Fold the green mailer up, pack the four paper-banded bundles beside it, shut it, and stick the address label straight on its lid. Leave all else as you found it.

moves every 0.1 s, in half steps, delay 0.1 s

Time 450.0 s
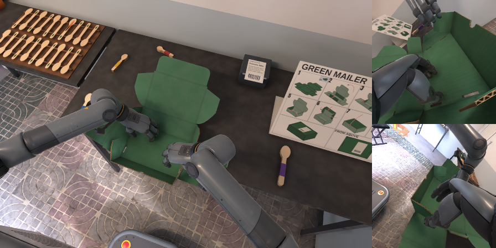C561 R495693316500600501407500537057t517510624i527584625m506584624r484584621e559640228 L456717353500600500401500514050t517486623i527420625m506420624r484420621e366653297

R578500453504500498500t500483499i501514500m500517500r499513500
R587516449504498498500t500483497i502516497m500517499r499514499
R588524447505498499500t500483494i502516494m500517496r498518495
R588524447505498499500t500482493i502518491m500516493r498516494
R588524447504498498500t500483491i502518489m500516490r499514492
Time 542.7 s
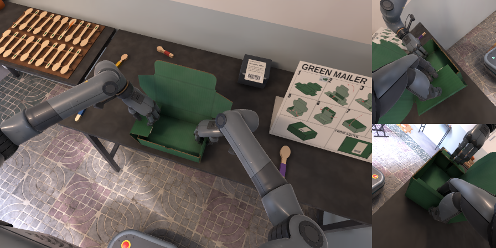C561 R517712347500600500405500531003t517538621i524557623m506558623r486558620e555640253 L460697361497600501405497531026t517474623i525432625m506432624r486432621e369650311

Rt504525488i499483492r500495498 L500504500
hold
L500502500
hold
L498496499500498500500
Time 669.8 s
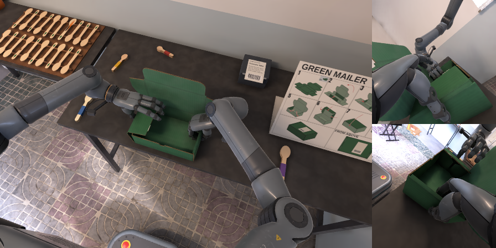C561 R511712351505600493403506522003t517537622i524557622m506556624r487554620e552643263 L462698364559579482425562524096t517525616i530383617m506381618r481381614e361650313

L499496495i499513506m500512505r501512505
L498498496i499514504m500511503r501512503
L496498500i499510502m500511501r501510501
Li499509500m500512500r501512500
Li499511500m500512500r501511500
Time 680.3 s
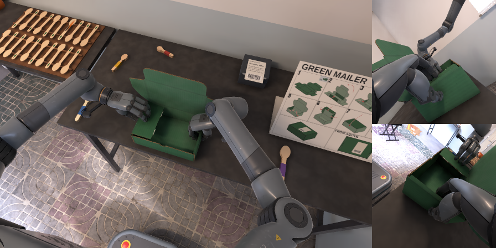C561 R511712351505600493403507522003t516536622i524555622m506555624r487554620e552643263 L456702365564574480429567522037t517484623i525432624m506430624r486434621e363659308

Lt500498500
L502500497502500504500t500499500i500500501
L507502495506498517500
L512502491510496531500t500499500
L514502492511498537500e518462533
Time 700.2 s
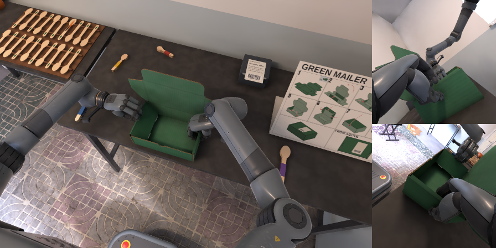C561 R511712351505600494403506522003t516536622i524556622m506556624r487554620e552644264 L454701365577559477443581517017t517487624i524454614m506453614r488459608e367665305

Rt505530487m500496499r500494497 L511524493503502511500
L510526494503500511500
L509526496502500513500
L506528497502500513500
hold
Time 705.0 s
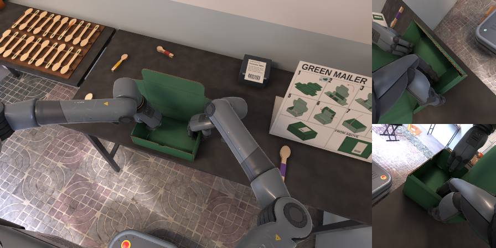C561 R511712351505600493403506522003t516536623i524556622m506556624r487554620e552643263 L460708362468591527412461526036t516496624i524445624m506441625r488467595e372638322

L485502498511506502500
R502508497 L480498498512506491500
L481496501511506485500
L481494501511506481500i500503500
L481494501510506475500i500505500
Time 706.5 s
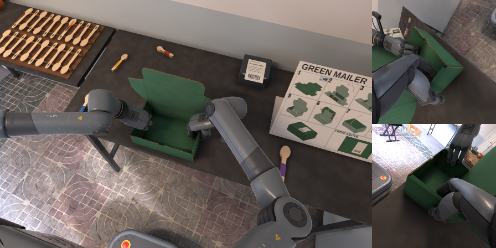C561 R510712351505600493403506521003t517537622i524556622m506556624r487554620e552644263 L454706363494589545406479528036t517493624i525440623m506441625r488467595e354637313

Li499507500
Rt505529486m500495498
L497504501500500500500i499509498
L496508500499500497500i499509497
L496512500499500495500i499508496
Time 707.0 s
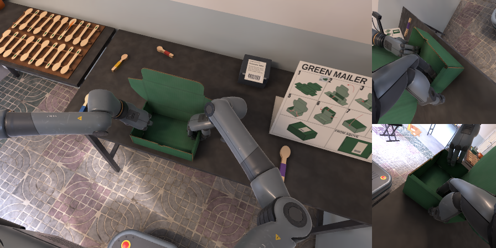C561 R510712351505600493403506521003t517537622i524556622m506556624r487554620e552644263 L454706363494589544406480528035t517493624i524443625m506441625r488467595e354637313

L496514500497500494500i500503498
L495514501497500494500i500499499
L493516500498500492500i500497499
L493516500498500492500i500495500
L493520500497498494500i500495501
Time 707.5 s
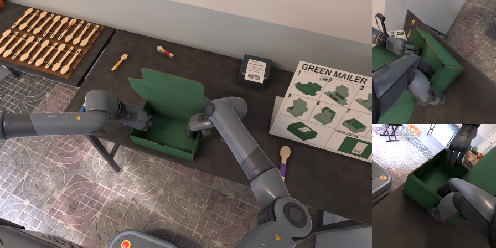C561 R510712351505600493403506521003t517537622i524556622m506556624r487554620e552644263 L454708363501590543405487529034t517493624i524443623m506441625r488467594e352638312

L493522500496498495500i500497502
Li500504501r500499504
Li499508500r500498506
Lr500497507
Li499511497r500496507
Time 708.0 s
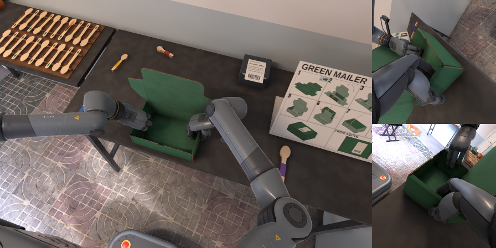C561 R510712351505600493403506522003t517537622i524556622m506556624r487554620e552644264 L455708363505590542405491529036t517493624i525440625m506441625r488468592e351638311

Li499511496r500495508
Li499506497r500494509
Li500500499r500493509
Li500495500
L491520499496498502500i501494500r500493509
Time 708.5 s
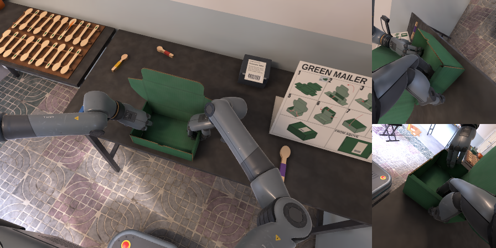C561 R510712351505600493403506522003t517537622i524556622m506556624r487554620e552644264 L454708363505590543405491529034t517493624i524444624m506441625r488467593e351638311

L494522499498498508500
L494522499498498511500i500500499r500495508
L497522498499498513500i500504499r500496507
L497522498499500513500i499508499
L497522498499500513500r500497506
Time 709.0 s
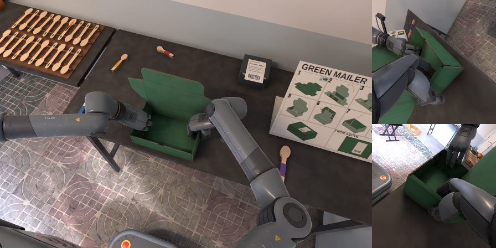C561 R510712351505600493403506521003t517537622i524556622m506556624r487554620e551644264 L454708363499589545405485528037t517493624i525439624m506441625r488466594e352639312

L497520498499498513500i499508500
L497520498499498513500i499507499r500496507
L495518497498500511500r500495508
L494518499i500502499r500494509
Li500496500r500492509
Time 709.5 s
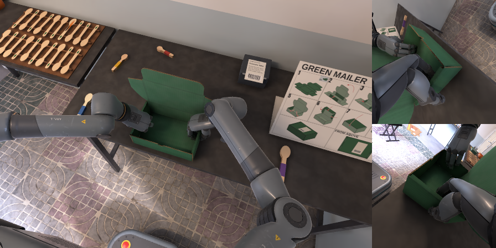C561 R510712351505600493403506521003t517537622i524556622m506556624r487554620e552644264 L454709363490588547407475528033t517493624i524446624m506441625r488468593e356639314

Li501492500r499491510
Li501492500
Li501494500r499491510
L496518500496498502500i500499500
Li500505500r499492509
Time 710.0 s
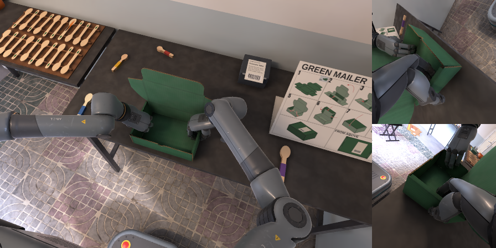C561 R510712351505600493403506521003t517537622i524556622m506556624r487554620e552644264 L454709363490588547407475528038t517493624i525437624m506441625r488466594e356639314

Li500503501m500503500r500493509
Li499515494m500515492r500494508
Li499515494m500514492
Lm500510494r500495508
Li500504498m500503498r500495507
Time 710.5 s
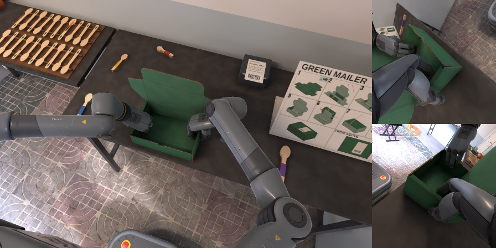C561 R510712351505600493403506521003t517537622i524556622m506556624r487554620e552644264 L454709363490588547407475528028t517493624i524448621m506450620r488466594e356639314

Li500503499r500495508
hold
Lr500494508
Lr500493509
hold
Lr500492509
hold
Lr499491510
hold
L493518500
L494520499497500505500
L494522499499500506500
L494524499498498508500
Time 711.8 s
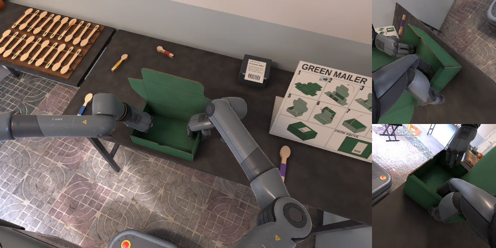C561 R510712351505600493403506522003t517537622i524556622m506556624r487554620e552644264 L454709363489587547408473528027t517493624i524449621m506450620r488467594e356639314

L494526499498498508500
L491528499498500508500
L491526499
Li500506497m500505497
hold
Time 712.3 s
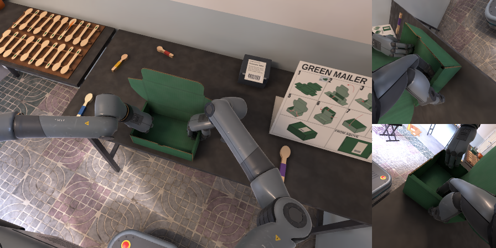C561 R510712351505600493403506522003t517537622i524556622m506556624r487554620e551644264 L454710363486586548409470527027t517493624i524449621m506450620r488468593e357639315

hold
L491526499497498505500r499491510
Rt504529487r500494497 L491528499
L489528498498500508500
L489530498
L489532498
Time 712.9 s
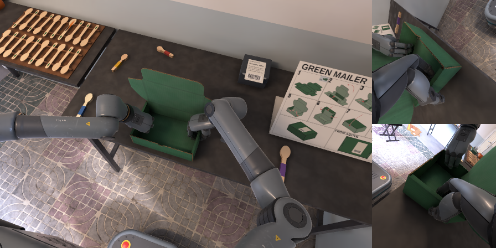C561 R510712351505600493403506522003t516537622i524556622m506556624r487554620e552644264 L455710363485586549409469527026t517493624i524450620m506451619r488468592e358640315

L489532498496498507500r499491511
Lr499491511
Lr499491511
Lr499491511
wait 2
L488532497r499491511
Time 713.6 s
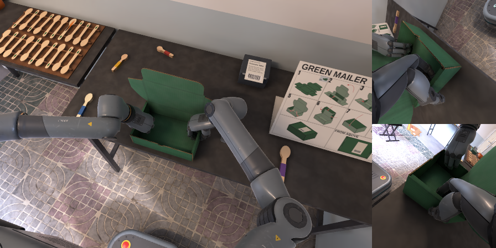C561 R510712351505600493403506522003t516537622i524556622m506556624r487554620e551644264 L455710363483586549409467527025t517493624i524451619m506452618r488470590e359640316

L487534499
Lr499491511
L485536498r499491511
Lr499492511
hold
Lr499492511
hold
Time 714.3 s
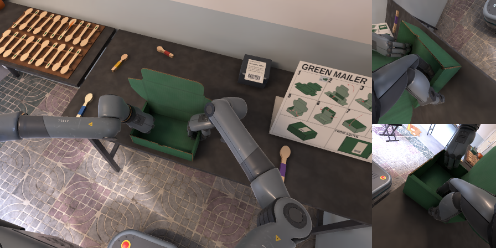C561 R510712351505600493403506522003t516537622i524557622m506556624r487554620e551644264 L455711363483586549409467527024t517493624i524452619m506453618r488471588e359640316

L486532496
L490528497
L496524495
L500520496498500503500
L503514495
L505508496
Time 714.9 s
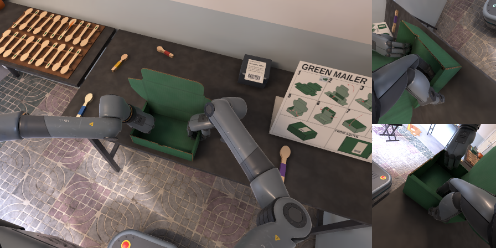C561 R510712351505600493403506522003t516537622i524556622m506556624r487554620e552644264 L455711363483585549410466527024t517493624i524452619m506453618r488471588e360640316

L507504495
L507500495r499491511
L505494499r500495505
L504494498r500501498
Lr500504495
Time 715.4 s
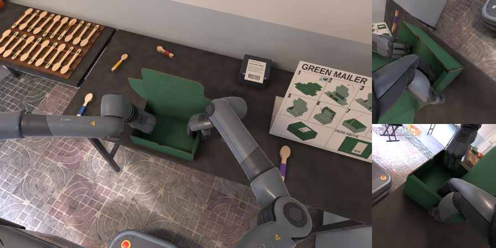C561 R510712351505600493403506521003t516537622i524556622m506556624r487554620e552644263 L457710363482586548410466527022t517493624i523455618m506455617r488461601e361640317

Lr500505494
L501502498
Lt500482500i502482506m500483507r499484517
L499502497t500487500i502475507m500471508r498467524
L498500499t500492500i502475505r497467520
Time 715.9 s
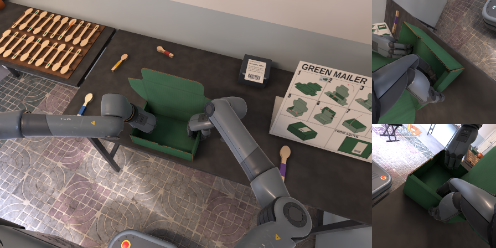C561 R510712351505600493403506521003t516537622i524556622m506556624r487554620e552644263 L457710363482586548410466527024t517486624i524445622m506446621r488458606e361640317

L499500497t500497499i501485501m500485501
L499500497m500495500r499487503
L498500499t500498499
L498496499
L495474497
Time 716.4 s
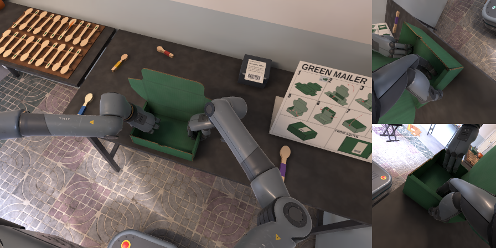C561 R510712351505600493403506521003t516536623i524556622m506556624r487554620e552644263 L456709363482586548410466527039t517481623i526425624m506425625r485426621e361639317

L493454492
L499450486495500497500t500501500
L508456482488500493500
L522466474481500489500t500501501
L534472469474500485500
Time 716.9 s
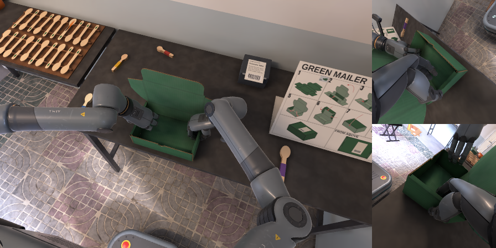C561 R510712351505600493403506521003t516536623i524556622m506556624r487554620e552644263 L457697360486589543409471529040t517481623i526425624m506425625r485425621e358634317

L541478466471498483500
L543480465471498483500
L554486462472500484500e550514522
L566494462476500486500
L577502459480500491500
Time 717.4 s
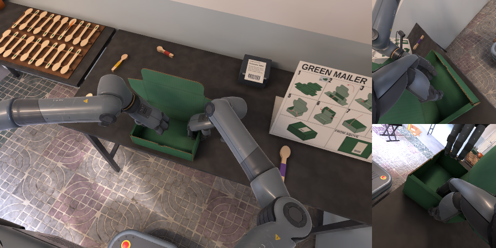C561 R510712351505600493403506521003t516536623i524556622m506556624r487554620e552644263 L470691349500598518406494533040t517482624i526425624m506425625r485425621e362635319

L582508457482500492500
L581510459483500493500
L578512462488500493500
L568516470
L556520479
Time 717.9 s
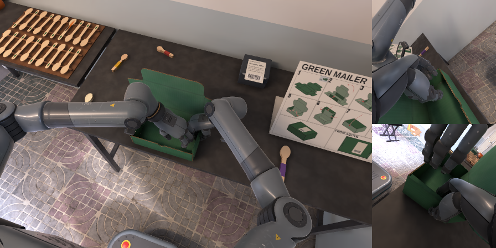C561 R510712351505600493403506521003t516537623i524556622m506556624r487554620e552644263 L492693338506600503406505533040t517482624i526425624m506425625r485425621e378641323

L532514488
L510506494
hold
Rt505529487r500495498
hold
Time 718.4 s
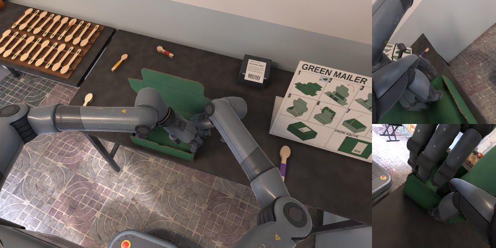C561 R510712351505600493403506521003t516536623i524556622m506556624r487554620e552644263 L498695336507600503406505533040t517482624i526425624m506425625r485425621e384643323

hold
L498502499
hold
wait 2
L500514496
L501524494e522506501
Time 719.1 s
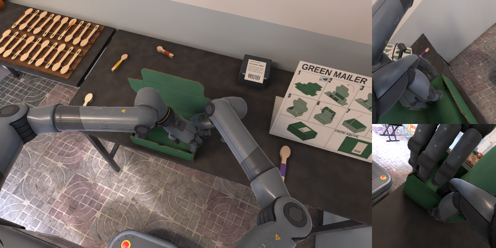C561 R510712351505600493403506521003t517536623i524556622m506556624r487554620e552644263 L497695337507600504406505533040t517482624i526425624m506425625r485425621e384643323

L501524494
L501516498
L498516499i500501500
L498520499499500502500
hold
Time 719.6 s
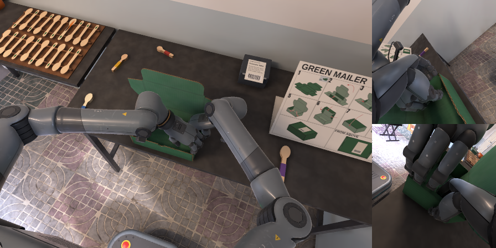C561 R510712351505600493403506522003t516536623i524556622m506556624r487554620e552644263 L498698336508600503406506533040t517482624i526424624m506426624r485425621e384644323

Li500501501m500499501
Lm500498501
hold
Rt505526489i498481490m500496498 Lm500497501
Rt504521492i499484492m500497499r500496498 Li500502500
Rt503518493i499487494m500499499r500497498
Rt503516495i499489496m500499500r500497499 Lm500497501
Rt502514495i499491496m500499500r500498499
Rt502513496m500500501 Lm500496502
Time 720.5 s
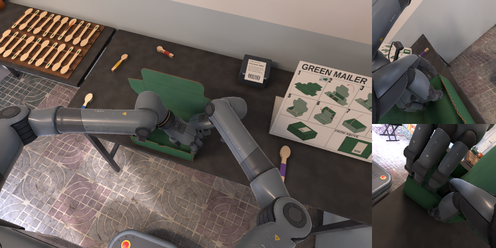C561 R510712351505600493403506522004t517536623i524557622m506557624r487555620e552644263 L498699336509600503406507533040t517482624i526424625m506426624r485425621e384645323

Rt502512496i499492497 Li500503500
Rt502511497
Rt502510497m500499499r500498499
Ri499492497 Lm500495502
Rt502512497i499491497m500498499 L496520500
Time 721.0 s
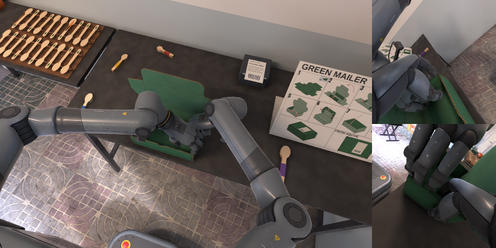C561 R510712351505600493403506522005t517536623i524557623m506557625r487555620e552644263 L498699336509600503406507533040t517482624i526424625m506426624r485425621e384645323

L496522500
Rt502511497r500499499 L496524500i500504499m500494501
L493526500
L492528502
L492528502
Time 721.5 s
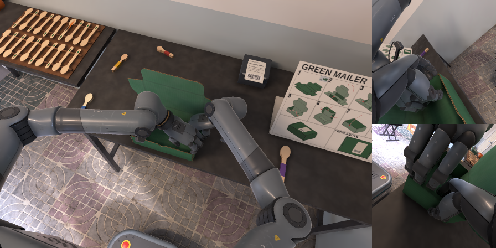C561 R510712351505600493403506522005t517536623i524557623m506557625r487555620e552644264 L498699336509600503406508533041t517482624i526423624m506425624r485425621e384645322

L490528501i499506500m500495502
Li499507500
Li499508500
Li499509499m500496502
Li499510499
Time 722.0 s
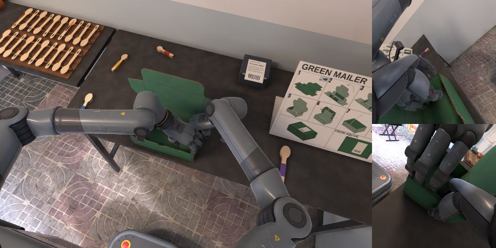C561 R510712351505600493403506522005t517536623i524557623m506557625r487555620e552644264 L497699336510599503406509533042t517482624i526422625m506424624r485425621e383645322

Ri499492497r500499500 L495526501
L495518501i499511499m500496502
L495510501m500496502
L495502501i499512499
L495498504m500497502
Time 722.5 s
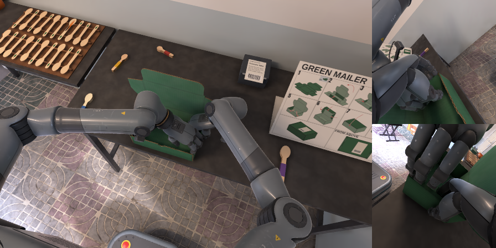C561 R510712351505600493403506522005t517536623i524557623m506557625r487556620e552644263 L497698336509600502406507533042t517482624i526423625m506424625r485425621e383645322

L496500502m500498501
L498502499i500497500m500501500
R505508496 L499508497i501493501m500503499
L501512498i501493501m500503498
L501514498m500502498
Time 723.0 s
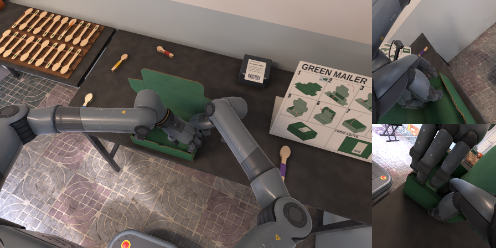C561 R510712351505600493403506522005t517536623i524557623m506557625r487556620e552644263 L497699337507600503406506533040t517482624i526428625m506423626r485425621e383644323

L499516497i500498500m500501499
L499516497
L499518497i500498500
Li500497500
hold
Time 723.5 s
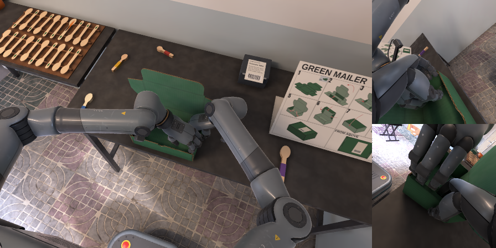C561 R510712351505600493403506522005t517536623i524557623m506557625r487556620e552644263 L497700337508600503406507533039t517482624i526427625m506426623r485425621e383645322

Li500496500m500499502
Rt500511497m500497499
hold
L499520497i500496501
L499522497i500496501
L499524497i500495501m500498502
L502526497
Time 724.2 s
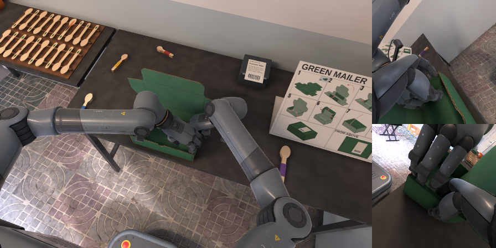C561 R510712351505600493403506522005t516536623i524557623m506557625r487556620e552644263 L497700337509600503406507533039t517482624i526426625m506426624r485425621e383645322

L502530497
L499530497m500498502
Li500495500
hold
Li500495500
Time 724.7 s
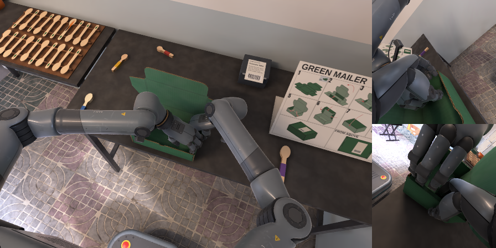C561 R511712351505600493403507522005t516536623i524557623m506557625r487556620e552644263 L497700337510599503406508533040t517482624i526425625m506425624r485425621e383646322

Rt502512496r499500500
Lm500499503
L494530499
L491530499
L491530499
L496518500m500497501
L496520500i500500501
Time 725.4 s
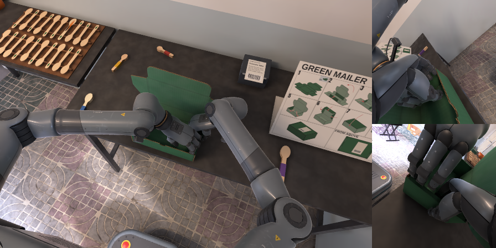C561 R511712351505600493403506522005t516535623i524557623m506557625r487556620e552644263 L496702337509600503406508533042t517482624i526421625m506425626r485425621e383646322

Li500501501m500498500
L497522498i500502500
L497524498i500503500m500499500
Li500504500m500499500
Li500504500m500499500
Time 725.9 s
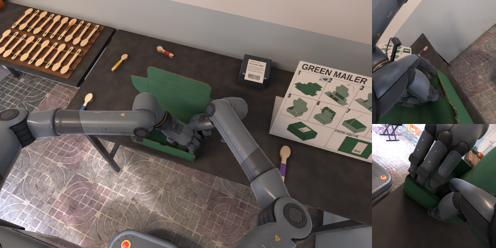C561 R511712351505600493403506522005t516535623i524557623m506557625r487556620e552644263 L496702337510599503406508533042t517482624i526422625m506424625r485425621e382646322

Li500504499
hold
L497518498
L497512498
L497506498m500501500
L497500498
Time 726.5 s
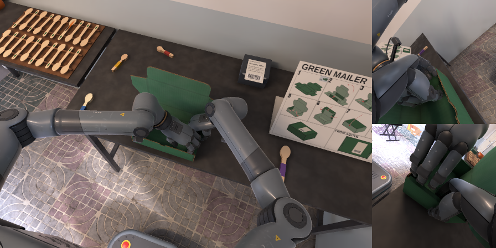C561 R511712351505600493403506522005t517535623i524557623m506557625r487556620e552644263 L495702337509600503406507533040t517482624i526426625m506424625r485425621e382646322

L498492499
L499484497
L502480497i500499500
L502480497
L501482498
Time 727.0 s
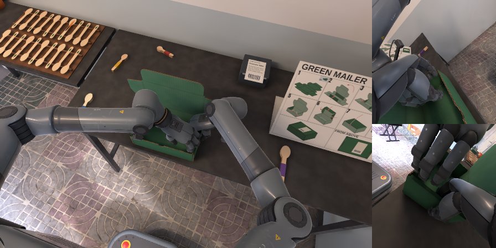C561 R510712351505600493403506522005t517536623i524557623m506557625r487556620e552644263 L495698337507600503406506533040t517482624i526426624m506425625r485425621e382645322

hold
L499498497
L499502497
hold
Rt501507498i500495498m500498499
Rt500501500i500499500m500499500
R502504497t500499500i500501500m500501500r500501500
Rt500498500i500501500m500502500r500502500
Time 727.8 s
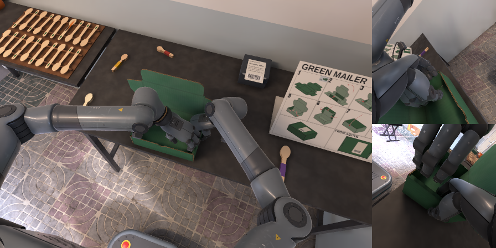C561 R510712351505600493403506522007t517535623i525558623m506558625r487556620e552644263 L495696337507600503406505533040t517482624i526426624m506425625r485425621e382643323

R502502497t500498500i500502500m500503500r500503500
R502498497t500498500i500503500m500503500r500503500
Rt500493500i501509501m500509500r499509500
Rt500491500i501511501m500510500r499511500
Ri501508501
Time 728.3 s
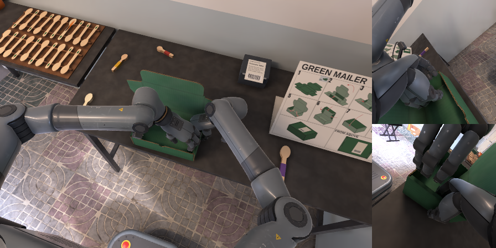C561 R511712351505600493403506522019t516530623i525565624m506565625r486564620e552644263 L495696337507600503406505533040t517482624i526426624m506425625r485425621e382643323

Ri500502500r500504501
hold
Rt500496500i500502500m500503499r500503500 L486498501499494502500t500504500i500496500m500496500r500496500
R501498494503502499500t500491500i501508500m500508499r499509500 L450492510495482509500e481484501
R501498491505506499500t500490500i501510500m500509499r499510500 L426490520493470512500
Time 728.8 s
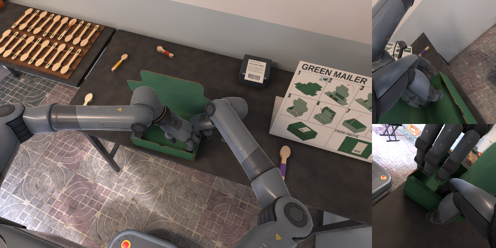C561 R511712351505600493403506522032t516522623i526571624m506572625r485571621e552644263 L493696338505600502405505530044t517483624i526424624m506423625r485423621e381643323

R499498490506506497500m500507500 L436496528495464509500
R499498490505506499500 L457506531498464503500i500499500
R502498492505506499500 L466510531500462500500
R503486488504504500500 L470514531502462501500
R499456474502502504500 L472522528502462501500
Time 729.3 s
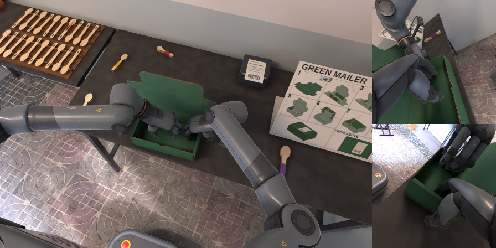C561 R511711350506600498404507527050t516514623i527580624m506580624r484580621e555643259 L479695347500600499400500496048t517486624i526421624m506421625r485421621e368640320

R496430467502500508500 L478532522500464500500
R495416469504500509500 L487546515500468500500
R508420474500506507500 L494560510500474500500
R539442476491518504500 L497578505
R561462478483528502500 L498580499
